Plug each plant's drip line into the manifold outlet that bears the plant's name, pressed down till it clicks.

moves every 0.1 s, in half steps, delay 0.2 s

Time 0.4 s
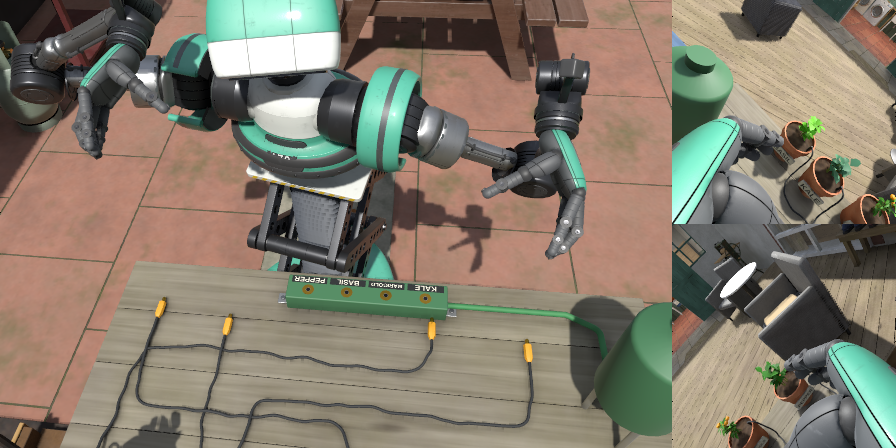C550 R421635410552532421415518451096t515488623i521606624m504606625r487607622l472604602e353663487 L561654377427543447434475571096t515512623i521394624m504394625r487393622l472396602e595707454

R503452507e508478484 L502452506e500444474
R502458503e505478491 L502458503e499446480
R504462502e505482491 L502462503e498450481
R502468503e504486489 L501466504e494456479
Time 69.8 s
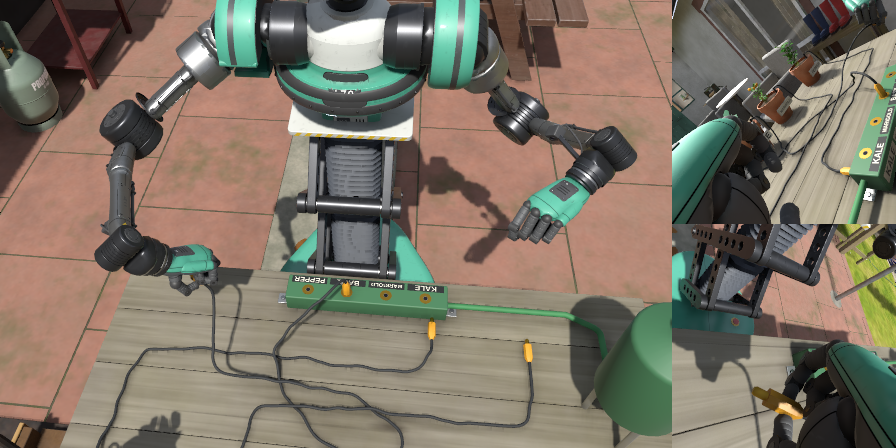C550 R431730401512598482573503568001t518536605i520559607m507545563r490543556l478542551e392689479 L579710409466591475574542552018t517476606i517430608m506457574r490460566l479461560e600719510

R612428513475484484500
R612434513475486484500
R615440513475488484500
R615446513475490484500
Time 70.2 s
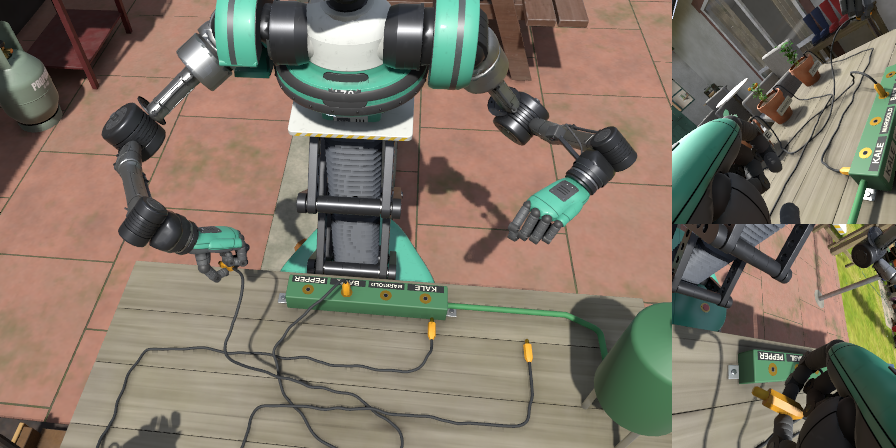C550 R449717399523593471572505570001t518536605i520559607m506545563r490543556l478542551e394689477 L579710409466591475574542552018t517476606i517430608m506457574r490460566l479461560e600719510

R616452514476492483500
R615456516478494485500
R615460516478496485500e572516443
R615464516476496483500
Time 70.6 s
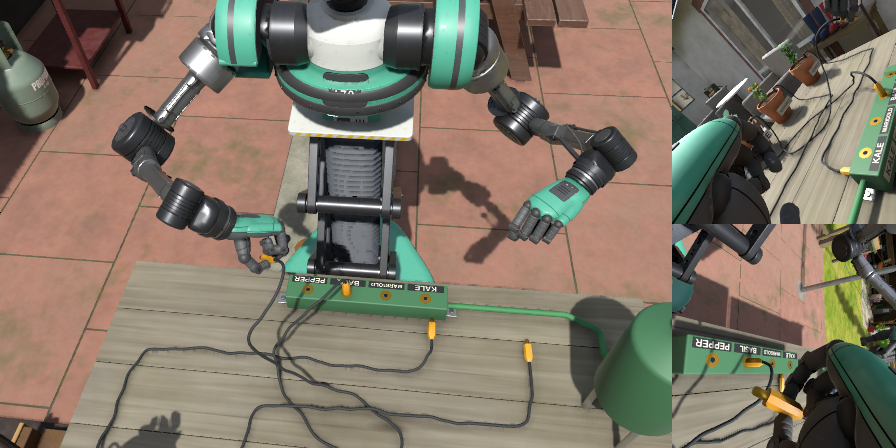C550 R470708396532586460572505569001t518536605i520559607m506545563r490543556l478542551e399692472 L579710409466591475574542552018t517476606i517430608m506457574r490460566l479461560e600719510

R613470517476498483500
R612474515478502485500
R612478515478504485500
R612486515479506483500t503514494
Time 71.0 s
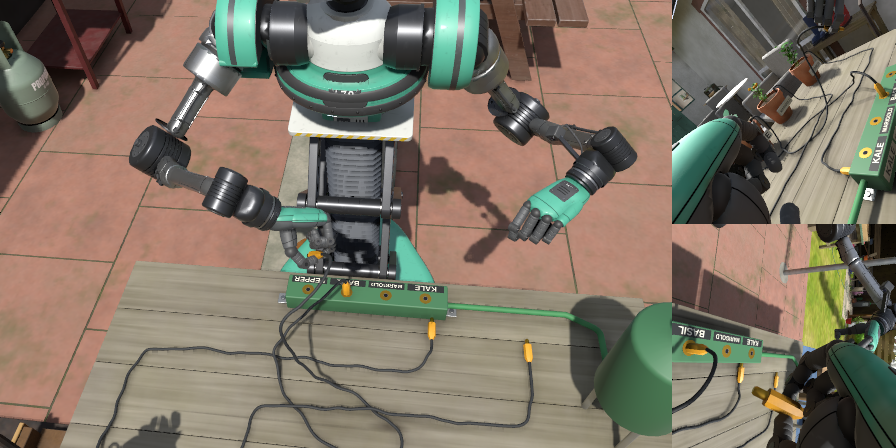C550 R492703394539576449575505565001t518536605i520559607m506545563r490543556l478542551e407696468 L579710409466591475574542552018t517476606i517430608m506457574r490460566l479461560e600719510

R611496514479508483500
R608506513479508486500
R605522513479510486500e578532486
R600538513482514487500
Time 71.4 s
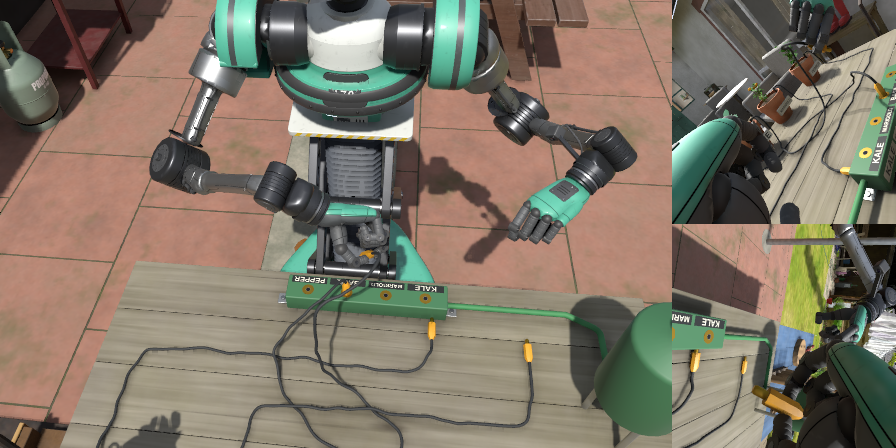C550 R514702393543565437581504558001t518536605i520559607m506545563r490543556l478542551e416700464 L579710409466591475574542552018t517476606i517430608m506457574r490460566l479461560e600719510

R588558514482516487500
R577578513481516489500
R559598517483516491500
R545608521483516491500
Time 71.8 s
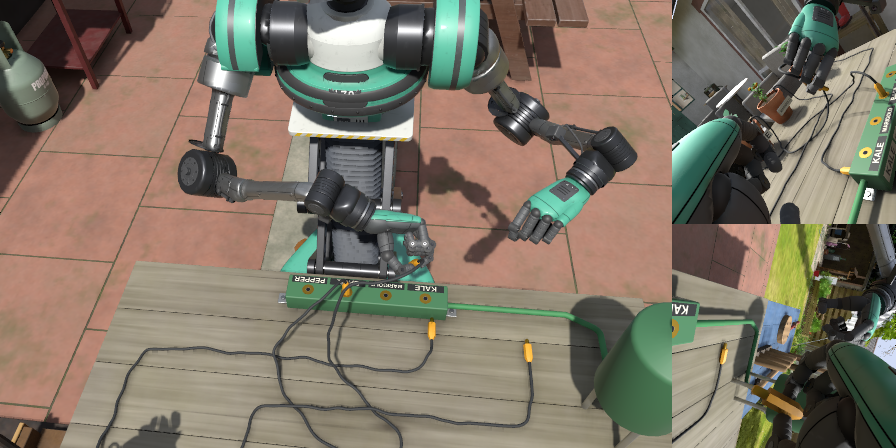C550 R534711393541552425588501548001t518536605i520559607m506545563r490543556l478542551e428709466 L580710409466591475574542552018t517476606i517430608m506457574r490460566l479461560e600719510

R530602522484514492500
R519586523485510494500
R510562522489506496500
R507540518493504498500
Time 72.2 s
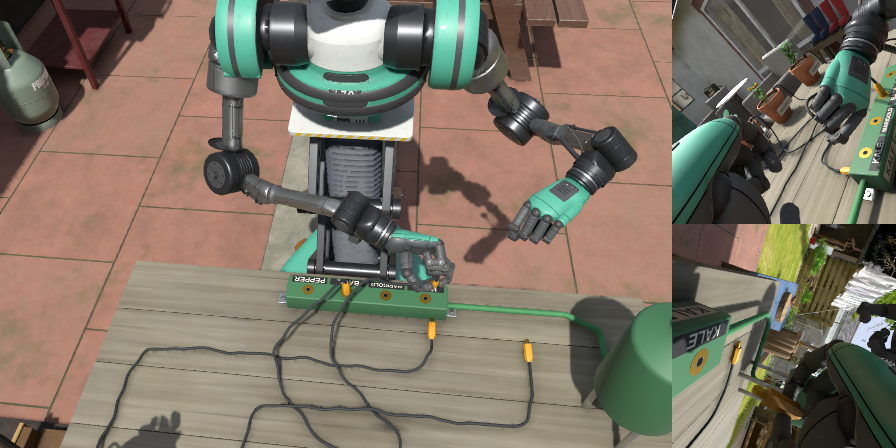C550 R542729394534540415593499537001t519536605i520559607m506545563r490543556l478542551e437722479 L580710409466591475574542552018t517476606i517430608m506457574r490460566l479461560e600719510

R506520513
hold
hold
R506504513
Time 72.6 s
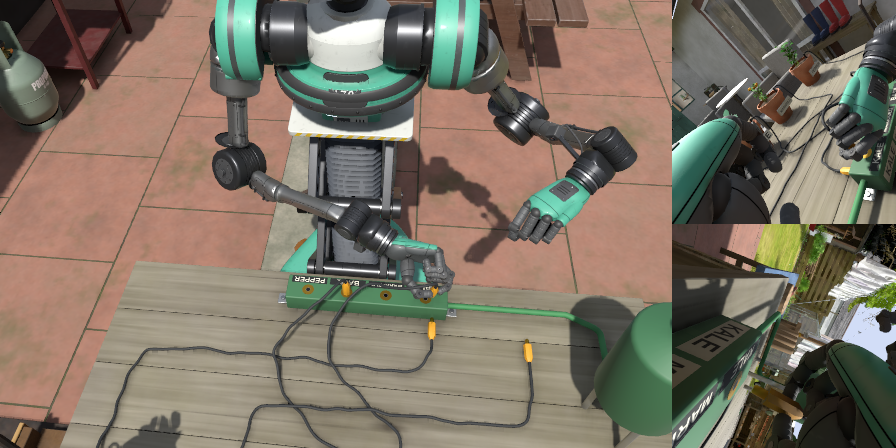C550 R542736395532536412594498534001t519536605i520559607m506545563r490543556l478542551e440726487 L580710409466591475574542552018t517476606i517430608m506457574r490460566l479461560e600719510

hold
R504502512
R504500512
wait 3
R501508514
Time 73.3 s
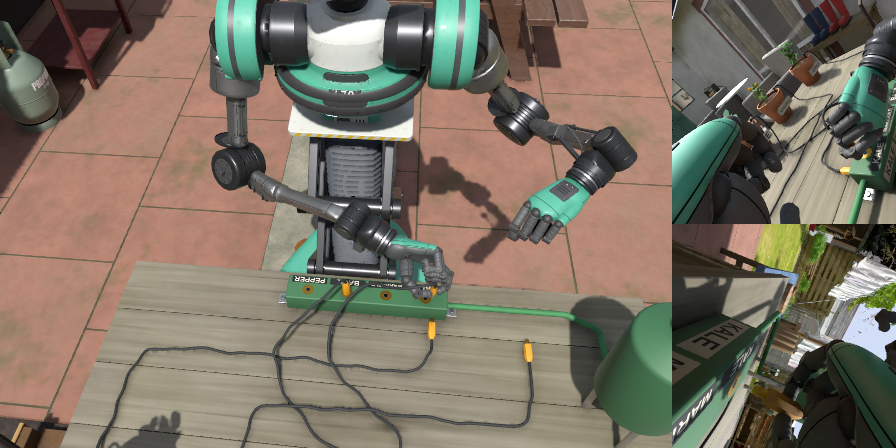C550 R542735395532536412594498534001t519536605i520559607m506545563r490543556l478542551e439726487 L580710409466591475574542552018t517476606i517430608m506457574r490460566l479461560e600719510

R498512517
R498514517e489472448
R501516514e490472446
R504516512e495474445
R506514513e499474447
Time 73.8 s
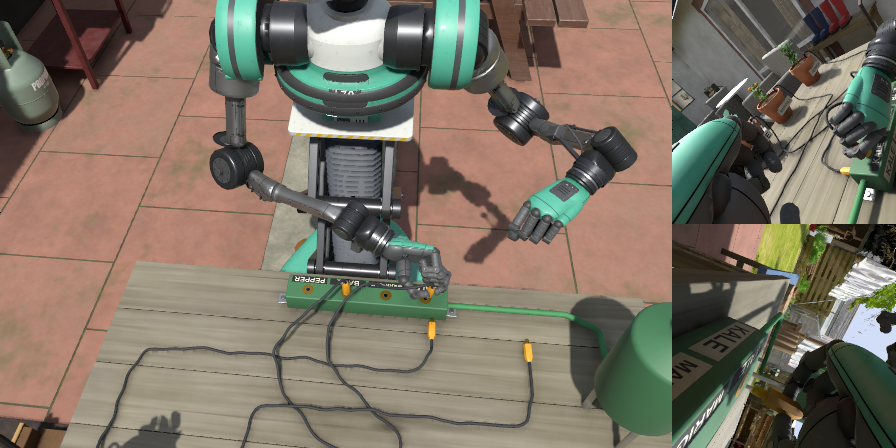C550 R541737395532536412594498534001t519536605i520559607m506545563r490543556l478542551e438726488 L580710409466591475574542552018t517476606i517430608m506457574r490460566l479461560e600719510

R507510515496498501500e497474448
R508508517492498499500
R508508519489496499500
R506504521486496496500
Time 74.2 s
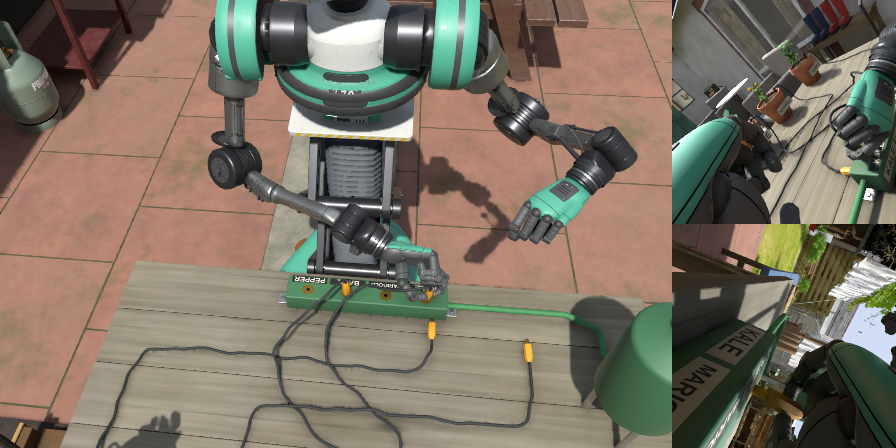C550 R540739395532535412594498533001t519536605i520559607m506545563r490543556l478542551e437726488 L580710409466591475574542552018t517476606i517430608m506457574r490460566l479461560e600719510

R506504523488498494500
R506504523489498496500
R509506524
R509508524
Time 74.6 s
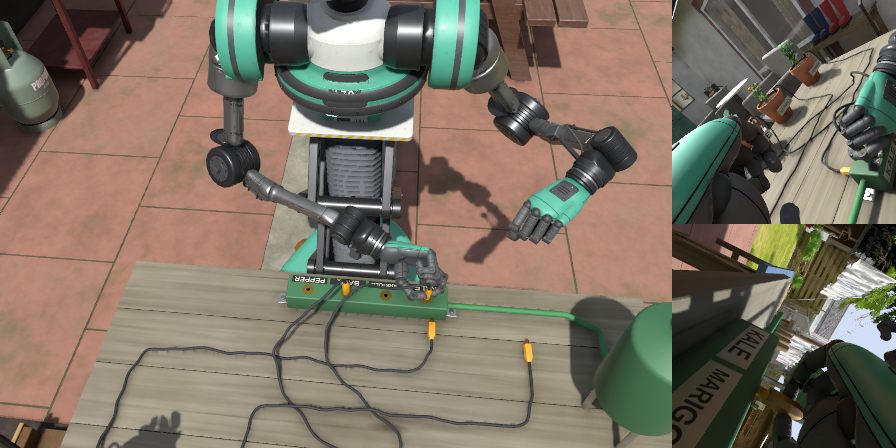C550 R540739396533526409594498533001t518536605i519559607m506545563r490543556l478542551e436727491 L580710409466591475574542552018t517476606i517430608m506457574r490460566l479461560e600719510

R509508521
hold
R509508518t504513494i503484490
hold
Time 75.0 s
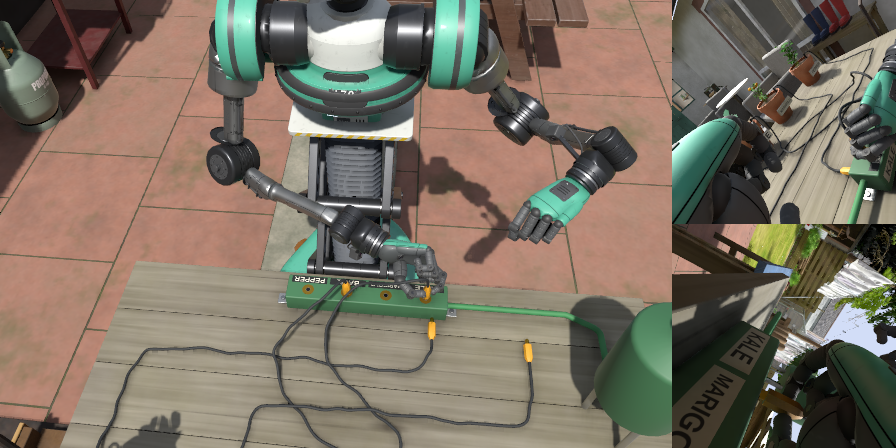C550 R540739397533523408594499533001t518536605i519559607m506545563r490543556l478542551e435728492 L580710410466591475574542552018t517476606i517430608m506457574r490460566l479461560e600719510

hold
hold
R512508518
R512512518t503522487i505479484
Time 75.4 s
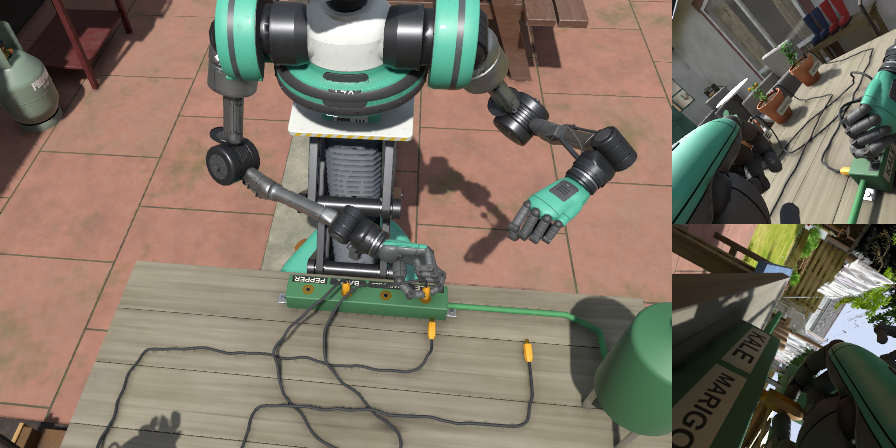C550 R539739397533523408594499533002t519535605i518558607m506545563r490543556l478542551e435728492 L579710410466591475574542552018t517476606i517430608m506457574r490460566l479461560e600719510

R509516518t504526483i506476480
R508520517t504527482i506475480
R508520517t503526482i506476482
R507526522503496500500t503525481i506477482
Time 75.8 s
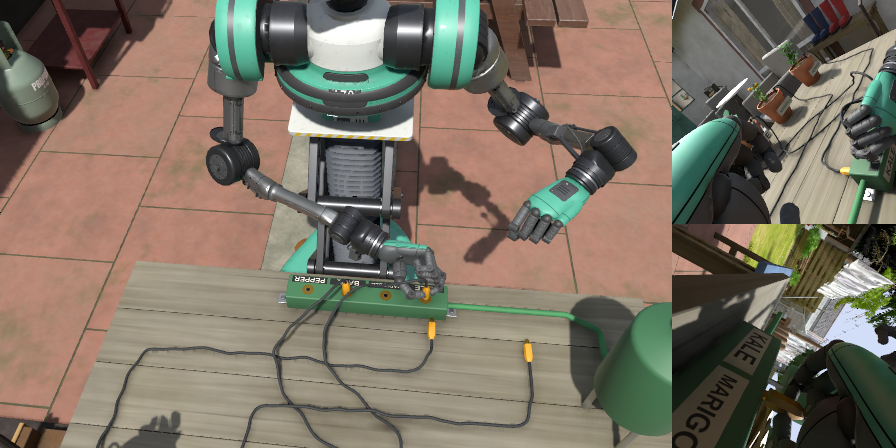C550 R539740397533523408594499533000t519537605i519556606m507545562r490543556l478542551e435728492 L579710410466591475574542552018t517476606i517430608m506457574r490460566l479461560e600719510

R507530525t503526479i505478482
R506530526t504527477i506477479
R505530529t505529476i506476477
R504530527t506529475i507475476
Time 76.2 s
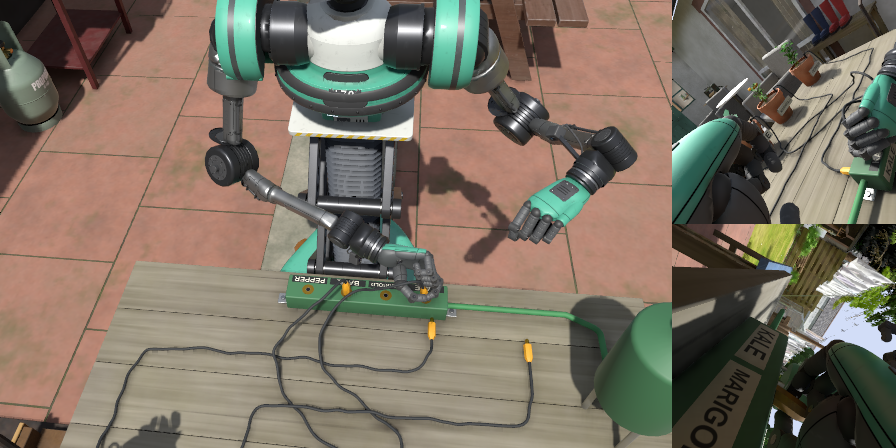C550 R539741395533522408594498533000t518541606i519550607m506546560r490543556l478542551e435727491 L580710410466591475574542552018t517476606i517430608m506457574r490460566l479461560e600719510

R503532526t501509495i501494495m500499504r500499502l500499501
Rt500501499i500500499m500498508r500498505l501498504
R507532525m500497510r500498506l501498505
Rt507530472i508471471m500498507r500499503l501499502
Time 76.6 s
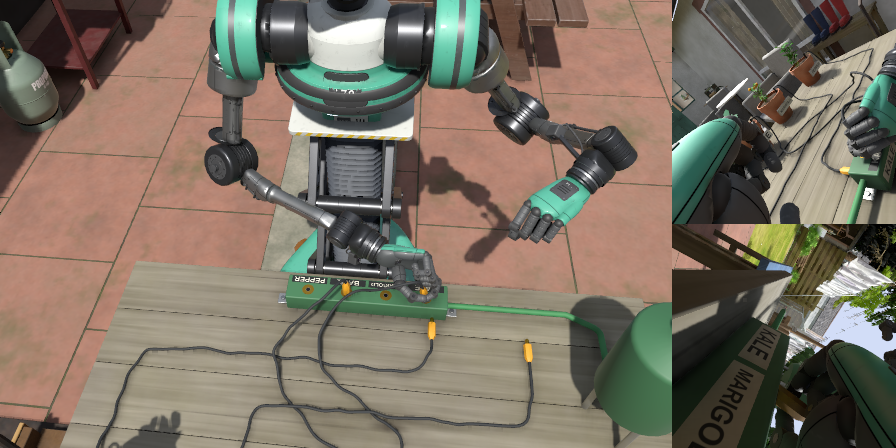C550 R538741396533523408594498533000t517542608i519551609m506546561r490543556l478542551e434727491 L580710410466591475574542552018t517476606i517430608m506457574r490460566l479461560e600719510

Ri509469467m500499502r500501498l500501498
Rm500500501r500500497l500501498
Ri509471468m500499501r500501497l500501498
Ri508471469m500498500r499501498l500501498
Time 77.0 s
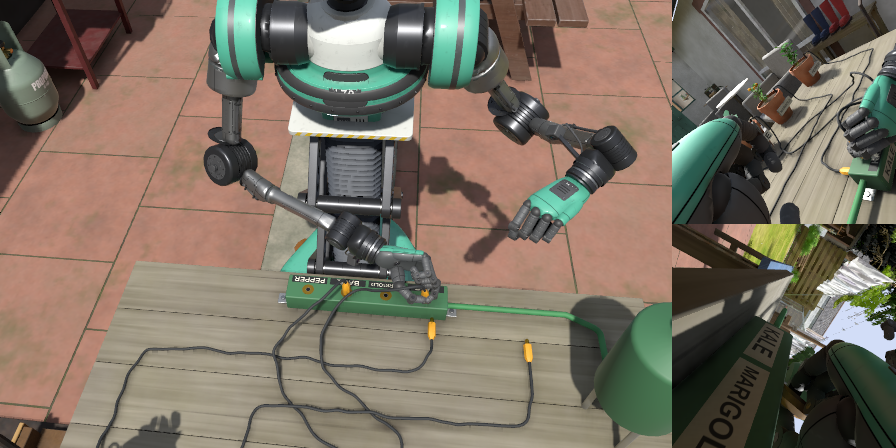C550 R538741395532522408595498533000t517543607i519553611m506546563r490541560l479540554e434727491 L580710410466591475574542552018t517476606i517430608m506457574r490460566l479461560e600719510

R512524528
R514522530
R515520532
R518520532t507529473r500501499l500500499
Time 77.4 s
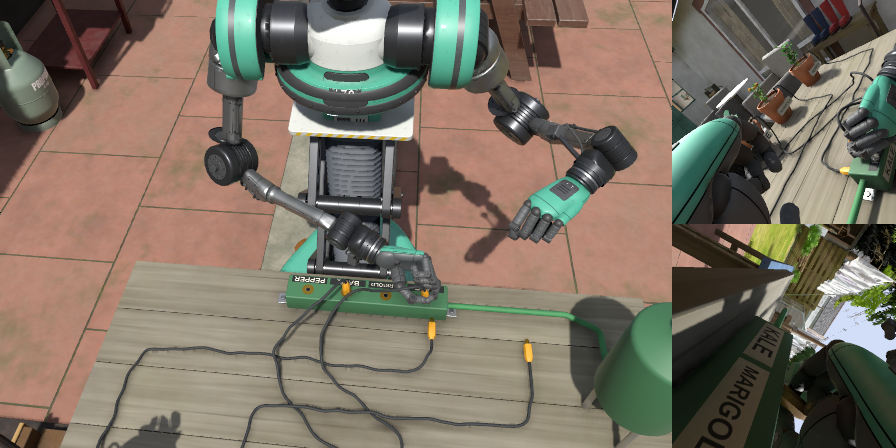C550 R538741395532523408595498532000t517543607i519552611m506547562r490542557l478542552e434727491 L580710410466591475574542552018t517476606i517430608m506457574r490460566l479461560e600719510

hold
hold
hold
R511516527498496501500
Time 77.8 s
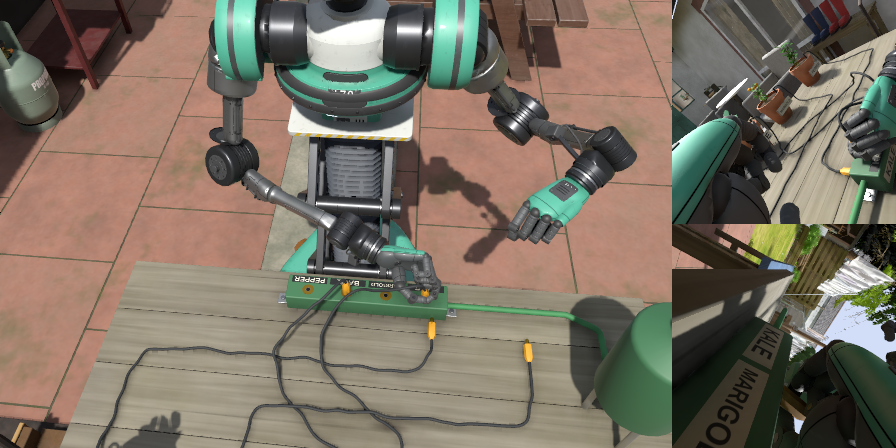C550 R538741395532523408595498532000t517543608i519551610m506547562r490543556l478542551e435727492 L579710409466591475574542552018t517476606i517430608m506457574r490460566l479461560e600719510

R509512524497498502500
R510510522491498505500
R512508524485496507500
R513508526483494508500
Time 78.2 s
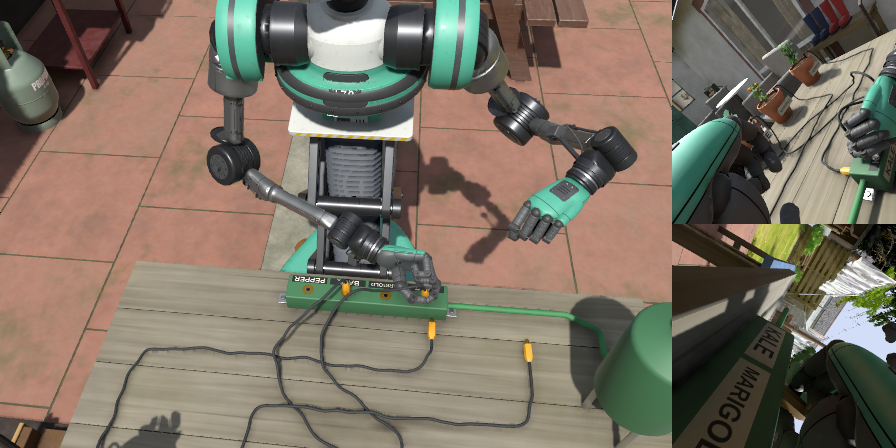C550 R538741395531520407595501531000t517543608i519551610m506547562r490543556l478542551e436728492 L580710410466591475574542552018t517476606i517430608m506457574r490460566l479461560e600719510

R513510526485496510500
R513510526486496508500
R516512526489496506500
hold
